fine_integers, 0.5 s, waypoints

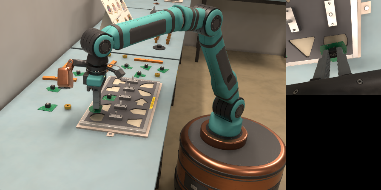R 663 615 68, 0 -1 -100, 2 100 -1, 15. Camera 461 1683 647, 4 -90 -44, -100 -7 6
66313,61484,6789,239,31388,-88,1498

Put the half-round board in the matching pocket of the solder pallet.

65702,62186,5783,1384,31373,-99,0
